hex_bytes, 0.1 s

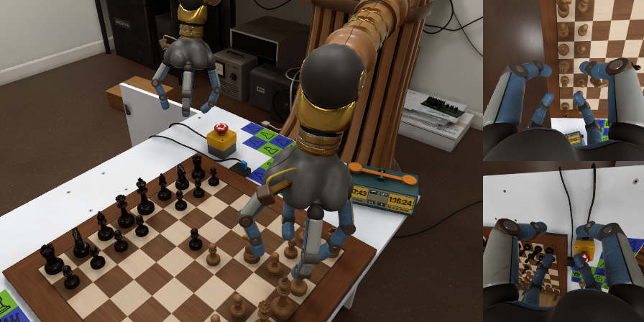R -149 510 937, -11 97 -22, 99 12 4, 83, tips 0 -57 179, 46 0 179, 0 46 179, -46 0 179. L 84 486 414, -12 98 -18, -99 -13 -4, 81, tips 0 56 179, 45 0 179, 0 -45 179, -45 0 179. Camera 653, 0 60 80, 100 0 0

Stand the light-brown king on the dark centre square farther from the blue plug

8007FF80080D80D7EBB148008327F37CF8007F48007CF7F48318007F4800801800800800800B428007CC8007CC800801800834801834800801
